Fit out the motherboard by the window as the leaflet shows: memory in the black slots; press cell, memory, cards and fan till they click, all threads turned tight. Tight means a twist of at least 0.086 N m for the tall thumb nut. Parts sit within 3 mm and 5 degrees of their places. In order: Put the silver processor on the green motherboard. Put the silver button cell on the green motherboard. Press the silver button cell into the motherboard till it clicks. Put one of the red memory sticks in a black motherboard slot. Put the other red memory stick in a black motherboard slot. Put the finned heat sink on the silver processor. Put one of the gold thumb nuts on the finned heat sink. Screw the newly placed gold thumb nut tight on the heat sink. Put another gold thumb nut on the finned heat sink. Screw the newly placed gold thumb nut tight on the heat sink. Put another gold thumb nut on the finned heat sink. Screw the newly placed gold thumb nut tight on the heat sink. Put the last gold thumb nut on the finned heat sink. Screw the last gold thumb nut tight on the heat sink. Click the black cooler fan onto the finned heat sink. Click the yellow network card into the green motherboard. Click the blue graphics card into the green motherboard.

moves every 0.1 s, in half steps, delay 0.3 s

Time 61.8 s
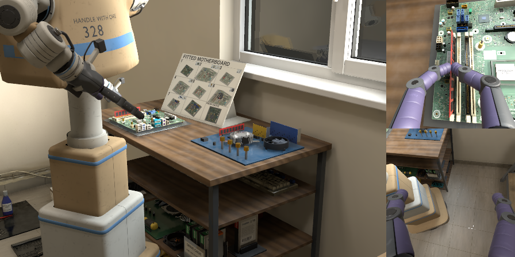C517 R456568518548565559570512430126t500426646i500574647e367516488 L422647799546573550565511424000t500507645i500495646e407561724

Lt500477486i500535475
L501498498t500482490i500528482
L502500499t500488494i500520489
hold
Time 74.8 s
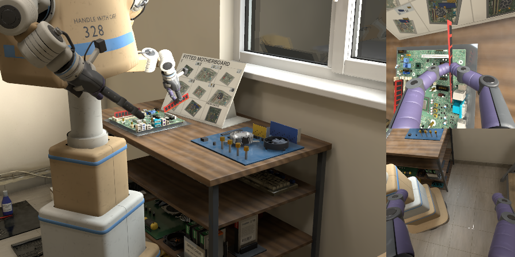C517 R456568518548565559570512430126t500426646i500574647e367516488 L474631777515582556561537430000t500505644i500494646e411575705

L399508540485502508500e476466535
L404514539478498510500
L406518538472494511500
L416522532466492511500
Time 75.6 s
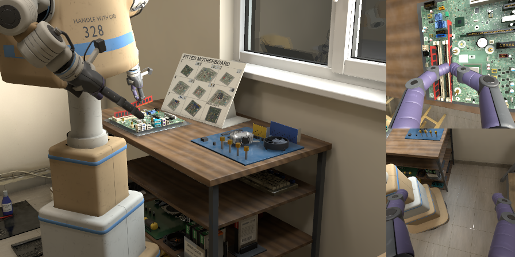C517 R456568518548565559570512430126t500426646i500574647e367516488 L436635791507592537557527422000t500505644i500494646e404563718

L489528501
L498516501t500473482i500542465
L500506500499500502500
hold
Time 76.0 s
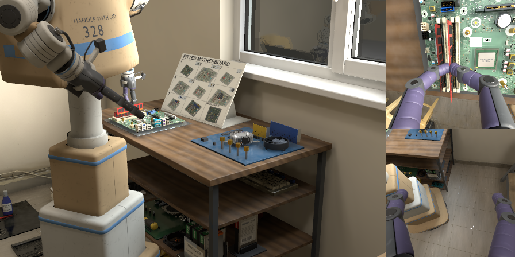C517 R456568519548565559570512430126t500426646i500574647e367516488 L427643794499598519560516422000t500505644i500494646e412558732

hold
hold
hold
L502498501
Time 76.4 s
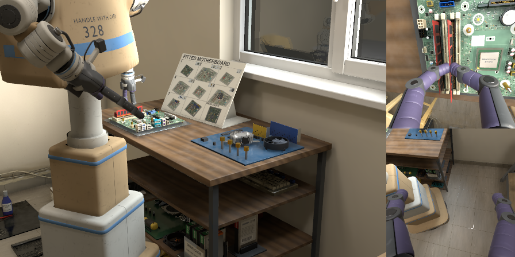C517 R456568518548565559570512430126t500426646i500574647e367516488 L427644794499598519560516422000t500505644i500494646e413558732

L504498501
hold
hold
hold
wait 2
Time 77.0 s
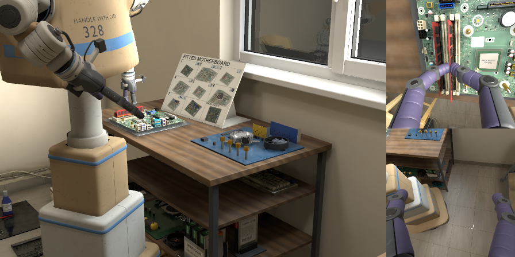C517 R456568519548565559570512430126t500426646i500574647e367516488 L427644794499598519560516422000t500505644i500494646e413558732

hold
L500502500498500499500
L500506500496500499500
L502508501497500497500
L500506500
L500506500498500499500
L500506500
hold
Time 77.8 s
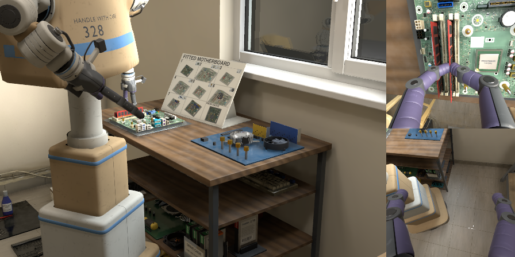C517 R456568519548565559570512430126t500426646i500574647e367516488 L427646794500599517560514421000t500505644i500494646e414558733

hold
hold
L498498501
hold
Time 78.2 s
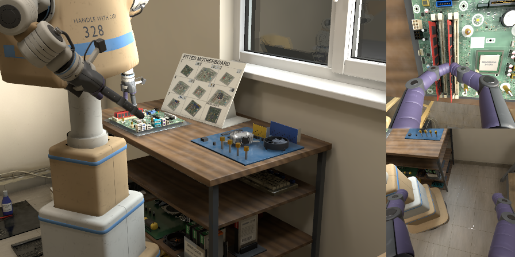C517 R456568519548565559570512430126t500426646i500574647e367516488 L427647794500599516560513421000t500505644i500494646e415558734

hold
hold
hold
hold
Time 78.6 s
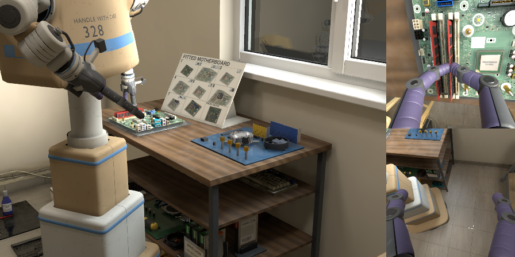C517 R456568519548565559570512430126t500426646i500574647e367516488 L427647794500599516560513421000t500505644i500494646e415557734

L501500498
hold
L502500501
L502500501
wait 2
L500502500
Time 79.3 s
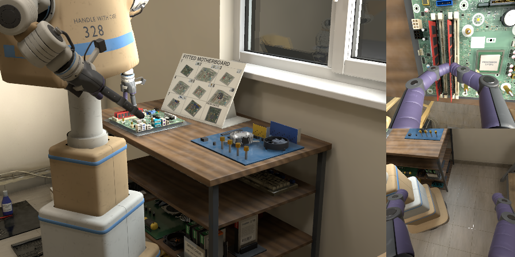C517 R456568519548565559570512430126t500426646i500574647e367516488 L427647794500599516560513421000t500505644i500494646e415558734

L500508500
L500512500
L500514500
L500518500
